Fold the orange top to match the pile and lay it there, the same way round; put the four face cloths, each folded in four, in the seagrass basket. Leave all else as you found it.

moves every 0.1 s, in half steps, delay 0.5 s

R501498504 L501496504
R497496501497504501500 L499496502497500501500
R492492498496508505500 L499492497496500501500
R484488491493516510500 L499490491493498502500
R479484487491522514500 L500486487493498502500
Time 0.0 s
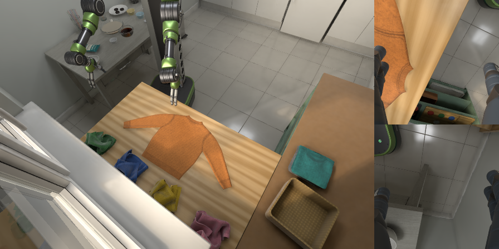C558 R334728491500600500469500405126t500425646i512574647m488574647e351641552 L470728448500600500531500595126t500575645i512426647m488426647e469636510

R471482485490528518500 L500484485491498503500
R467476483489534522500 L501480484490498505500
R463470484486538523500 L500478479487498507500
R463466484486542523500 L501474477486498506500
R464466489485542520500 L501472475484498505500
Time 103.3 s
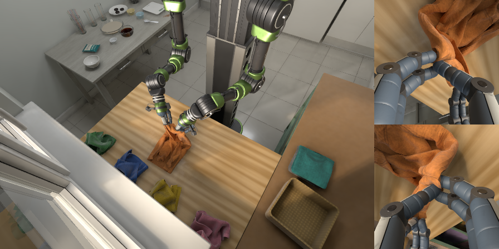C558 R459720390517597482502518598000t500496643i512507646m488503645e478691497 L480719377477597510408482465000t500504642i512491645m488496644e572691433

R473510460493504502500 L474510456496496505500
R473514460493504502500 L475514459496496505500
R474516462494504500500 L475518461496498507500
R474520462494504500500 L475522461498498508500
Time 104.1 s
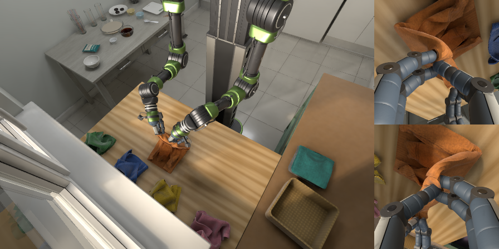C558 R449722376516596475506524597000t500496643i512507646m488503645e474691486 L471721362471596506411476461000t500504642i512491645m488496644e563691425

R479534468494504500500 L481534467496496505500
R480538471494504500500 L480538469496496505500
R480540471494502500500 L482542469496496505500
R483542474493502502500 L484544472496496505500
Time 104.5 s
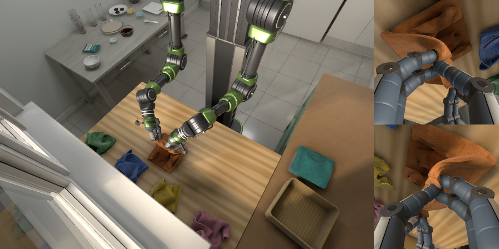C558 R445726370515595471508528596000t500496643i512507646m488503645e472691481 L466725355468595505413472460000t500504642i512491645m488496644e560691421

R484546476493504502500 L484546472496496505500
R486548479493504502500 L486550477496496505500
R486550479494504500500 L486552477496496507500
R486550479494504500500 L488552479
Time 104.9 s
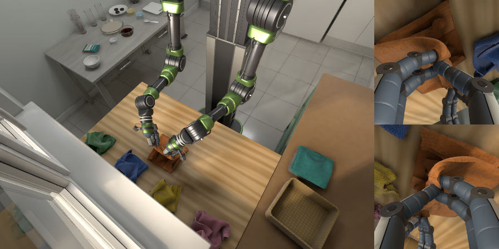C558 R441732364514594468510531595000t500496643i512507646m488503645e470691478 L463731350465594502414469459000t500504642i512491645m488496644e557691418

R488550484494504500500 L489550482496496505500
R491536489 L493538489
hold
L500504500499500502500
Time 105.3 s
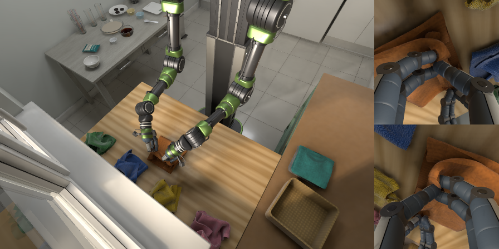C558 R438740359513592464512534593000t500496643i512507646m488503645e469690475 L460739345462593500416466457000t500504642i512491645m488496644e555690416

hold
hold
hold
R502498501t500503499i500494498m500498499 L498498499t500498500i500504499m500501500
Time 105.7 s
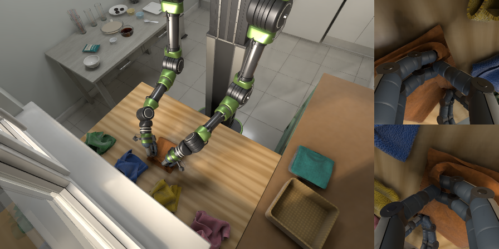C558 R436747356512591461513537592000t500496643i512507646m488503645e467689472 L458747342460592498418463456000t500504642i512491645m488496644e553689414

R501498498t500498501i500498499m500502500 L496498499t500503501i500501500m500497501
R501496496t500490502i500505500m500509501 L496496499t500509503i500496501m500492502
R500496494t500491503 L496496499t500511503i500495501m500491502
R502494494t500486502i500510500m500512501 L496496499t500512502i500492501m500490501
R500494494t500493501i500506501m500506501 L494496498t500506501i500496501m500494501
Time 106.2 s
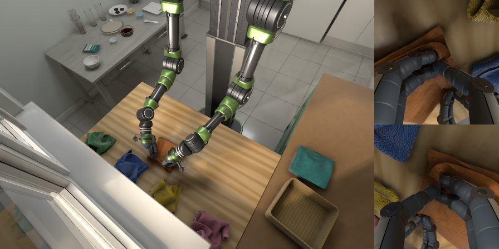C558 R436747356512591461513537592000t500496643i512507646m488503645e467689472 L458748342459591498418463457000t500504642i512491645m488496644e553689413

Rt500493500i500507501m500507501 L496496499t500506500i500494500m500494500
R499496496m500505501 L496496499m500495500
R499496496t500496500i500505500m500506500 L496496499t500505500i500495500m500494500
R499494496t500497500i500504500 L494494498i500496500
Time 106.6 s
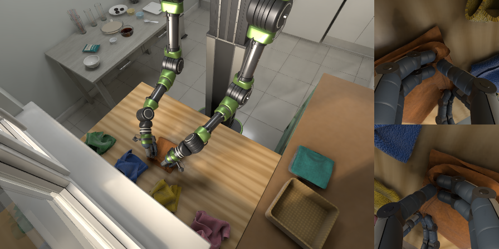C558 R436747356512591461513537592003t500490644i512510646m488509645e467689471 L457747341459591498418463457004t500511645i512489646m488490646e552689413

R501490496502498501500m500503500 L496484499501502498500t500503500
R500484500t500498500i500502500m500502500 L499474497504504495500t500503500i500497500m500497500
R500478500504498499500 L502460494504504493500t500502500
R499474502506498500500t500498500i500501500m500502500 L504452493506506489500t500503500i500497500m500496500
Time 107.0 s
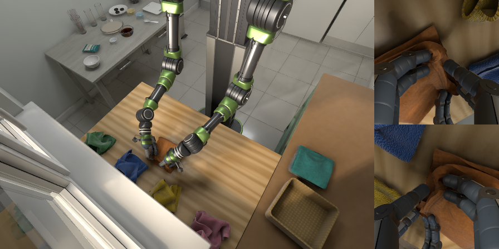C558 R436747355512591461513537592019t500481645i512518647m488517646e467689471 L456747341459591498418463457019t500519645i512483647m488483646e552689412

R497468501506496500500i500501500 L508446494506508487500
R495464503509496499500t500498500i500502500m500502500 L511442493507510485500t500504500i500496500m500496500
R492460504511494499500 L518440495502516486500i500496500m500497500
R491458503511496499500t500497500i500504500m500504500 L526438498498520485500t500504500i500496500m500496500
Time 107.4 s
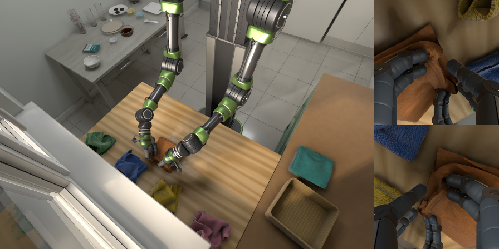C558 R435746354512592462513537592026t500478645i512521647m488521646e466689470 L455745340460592499417464457027t500523645i512479647m488479646e551689411

R490458505511498499500 L539440502495524484500t500504500i500496500m500496500
R491462508510500501500t500496500i500504500m500504500 L547440504493526483500t500504500i500496500m500496500
R489464513510504503500t500496500i500504500m500504500 L556444509493526483500t500505500i500495500m500495500
R486466517511504504500t500496500i500504500m500504500 L562446511495526484500
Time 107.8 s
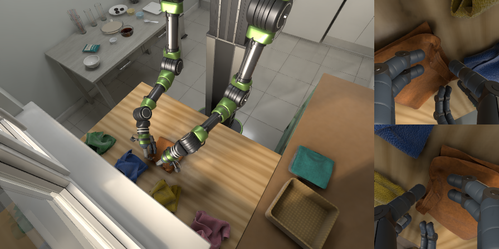C558 R435741354513593465511533594029t500476645i512522647m488522646e466688468 L456737339467594503413471459033t500526645i512476647m488475646e549688409

R485468522511506506500t500495500i500505500m500505500 L565450514495526484500t500505500i500494500m500494500
R483470526509506505500 L566452517495526484500i500496500m500496500
R482470530509508505500t500495500i500505500m500505500 L565456518495526484500t500506500i500494500m500494500
R481470534510508503500 L565460520495526484500t500504500i500496500m500496500
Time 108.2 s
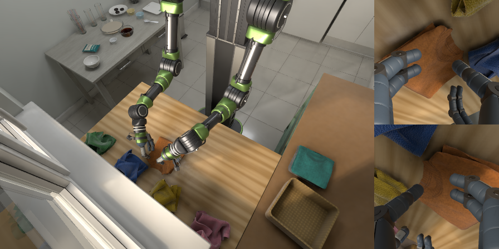C558 R433734355514595471510527596036t500473646i512526647m488526646e464687466 L462727339476597505407478471042t500531646i512471647m488471646e548687407

R480472536511506504500t500494500i500506500m500506500 L560466521495526484500t500506500i500494500m500494500
R479474540510506503500t500496500i500504500m500504500 L554470521495526484500t500503500i500496500m500496500
R479476540509506505500t500494500i500506500m500506500 L544474520492526485500t500505500i500495500m500495500
R479476541509508505500t500497500i500504500m500504500 L537478522491526489500i500496500m500496500
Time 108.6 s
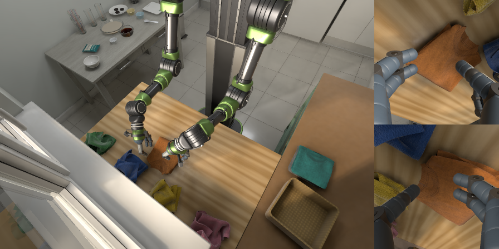C558 R431729358511597477512522597046t500468646i512531647m488531646e464687466 L472719341485599504402486486053t500536646i512466647m488466646e550688407

R479476541511508506500t500494500i500506500m500506500 L530482524488526492500t500504500i500496500m500496500
R480474544511506506500t500496500i500504500m500504500 L528484524487526496500t500504500i500496500m500496500
R480474542509506505500t500494500i500506500m500507500 L526484523486526498500
R480476542509506505500i500504500m500504500 L526484523486526498500t500503500i500497500m500497500
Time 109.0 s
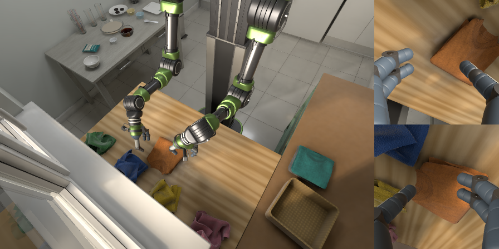C558 R427725363508598482515517597057t500462646i512536647m488536646e464688467 L483713344495600502400495501064t500541646i512460647m488460646e552688408

R481476540509508505500t500493500i500508500m500508500 L526486525486526498500
R482474538509508505500t500496500i500504500m500504500 L526488525484526497500t500503500i500497500m500497500
R484474537509508505500t500491500i500510500m500509500 L524488524484526497500t500502500
R485474535507508504500t500496500i500504500m500504500 L524488524484526497500t500503500i500497500m500497500
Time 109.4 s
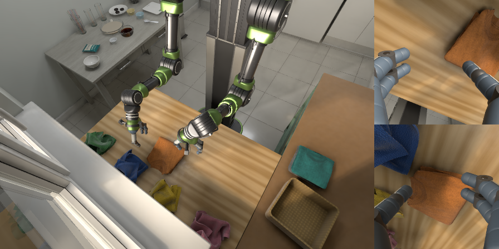C558 R424721370505599487519512597068t500457646i512542647m488542646e464688469 L488710347500600496401501517072t500545646i512456647m488456646e553689410

R485474535507508504500t500489500i500511500m500511500 L521488526486528498500
R482476536507508504500t500496500i500504500m500504500 L521490526486528498500t500502500i500497500m500497500
R482476536507508504500t500489500i500511500m500511500 L519492525485528500500i500498500m500498500
R484476537507508504500t500495500i500505500m500505500 L517494524485526500500t500502500i500498500m500498500
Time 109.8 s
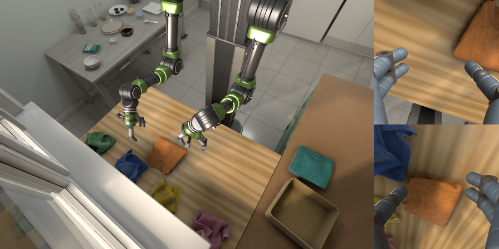C558 R420717377502600492523508597080t500451646i512548647m488548647e464689471 L493707350500599487405504531078t500548646i512453647m488453646e556690414

R487476536505508504500t500489500i500511500m500511500 L516494524486524498500
R490480532505508504500t500495500i500505500m500505500 L514496523488522498500t500502500i500498500m500498500
R491482529t500491500i500509500m500509500 L510496520488518498500
R490486524506506502500t500495500i500504500m500505500 L509498518490516499500t500502500
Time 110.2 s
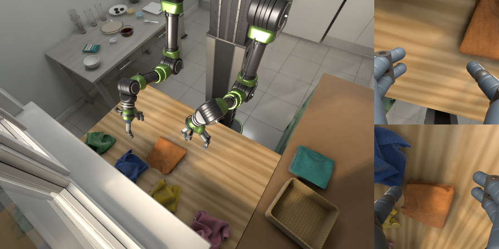C558 R417713383499600496527505596098t500442646i512557647m488557647e464689472 L496706354498598479411508545083t500551646i512450647m488450647e559691419

R491486520t500494500i500506500m500506500 L508498515492514500500t500501500m500499500
R495490517504504501500 L507498513494512498500
L503500509
R500496506
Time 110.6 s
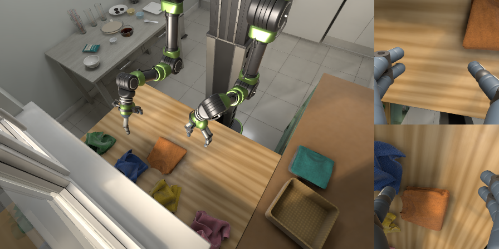C558 R415709389497600499531502595118t500432646i512567647m488567647e464689473 L499705358495596471419513557087t500553646i512449647m488449647e563691423

Ri500499500
hold
hold
L499504504498504499500t500496500i500503500m500504500
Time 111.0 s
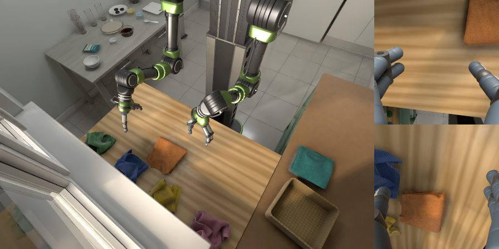C558 R413707392496600501534500594126t500425646i512574647m488574647e464689473 L500705360493594467424517563089t500554646i512448647m488448647e565692426

L496512505495508496500t500489500i500511500m500512500
L493520508494512492500t500489500m500512500
L491524510493514487500t500489500i500511500m500512500
L488530511494518486500t500497500i500502500m500502500
L486534512493520483500t500489498i500508499m500508499
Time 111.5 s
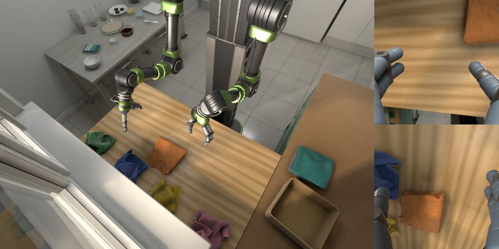C558 R413707393496600502535500594126t500425646i512573647m488574647e464689473 L500705360493594466425517564089t500554646i512448647m488447647e565692426

L483538514493524483500t500498500i500501500m500501500
L481542515491528482500t500490498i500509499m500509499
L478542516491532481500t500502500i500501500m500500501
L476544516490534480500t500502500m500499500
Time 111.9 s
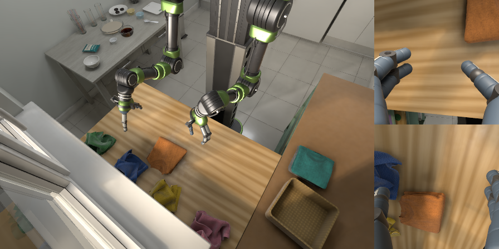C558 R413707393495600502535500594126t500425646i512574647m488574647e464689473 L499708361495593464430523568065t500542646i512459647m488460647e565692427

L474544517491534481500t500504501
L474544517491534482500
L474542517493534483500
L476542516495534484500
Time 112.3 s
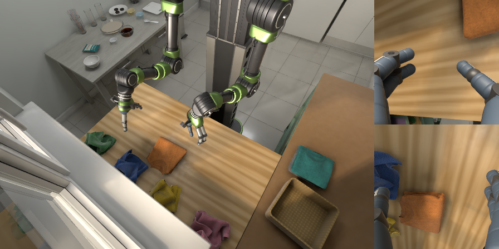C558 R413707393496600502535500594126t500425646i512574647m488574647e464689473 L496715363499592460443533576053t500535645i512464646m488465646e565692426

L474542515496536486500
L474542515498536487500
L472540516497536489500
L470538516499536489500
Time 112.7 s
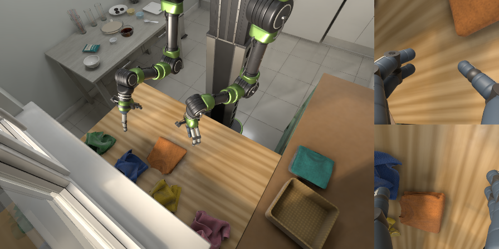C558 R413707393495600502535500594126t500425646i512574647m488574647e464689473 L491722366501589455463542583058t500538645i512464646m488463646e563691426

L465536516499536491500
L460532513500538494500
L454528513499538496500
L451524510501540498500
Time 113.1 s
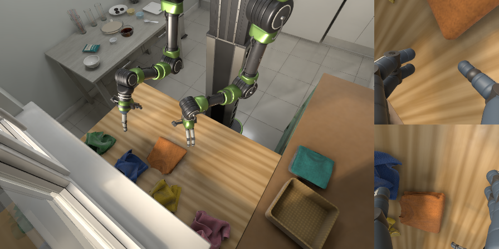C558 R413707393495600502535500594126t500425646i512574647m488574647e464689473 L487729368499588453485547587058t500538645i512464646m488463646e561691425

L448520511501538498500
L449518509501538498500
L451520508501536496500
L453522508503534497500
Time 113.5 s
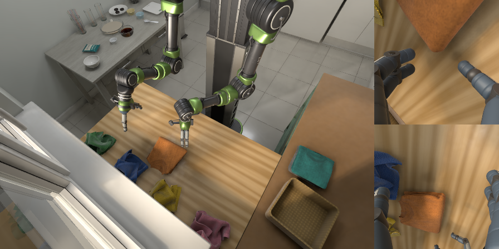C558 R413707393496600502535500594126t500425646i512574647m488574647e464689473 L481735370494588453506548588058t500538645i512464646m488463646e558691423

L458524506506530495500
L465526504508526496500
L473526500508520496500
L482526498508516496500
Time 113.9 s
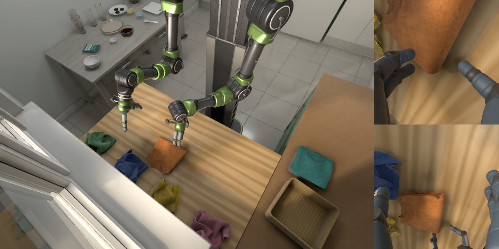C558 R413707393496600502535500594126t500425646i512574647m488574647e464689473 L472739372485588455526547584058t500538645i512463646m488463646e553690421

L487524496508512496500
L490524497508510496500
L493520496508506496500
L495516496507504498500
